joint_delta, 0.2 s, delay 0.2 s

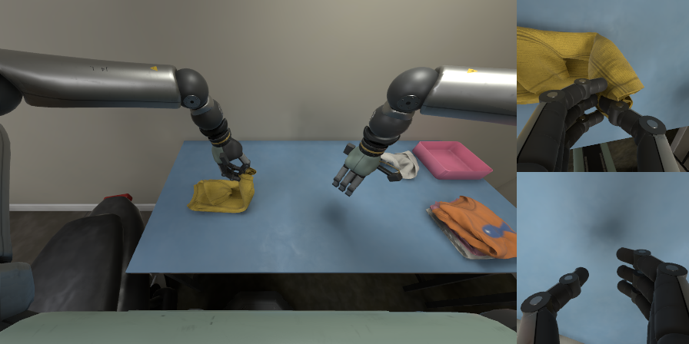R joints 125 52 -122 116 -77 17 19, 476 -293 152, 0 1 -100, -64 76 1, 34, tips 0 -27 145, 23 25 147, 0 25 146, -23 25 147. L joints 115 30 -115 105 -57 21 -101, 525 65 149, 1 -26 -96, 0 -96 26, 0, tips 0 4 142, 23 -4 144, 0 -12 147, -23 -5 144. Torso joints 657. Base. Head 0 49. Camera 133 -1 601, 66 0 -75, 0 -100 0

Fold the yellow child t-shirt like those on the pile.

R500499500500500500500499t500500500i500500500m500500500r500500500 L515571488522522521468500t500493497m500509496r500501500 B500500500 E501500
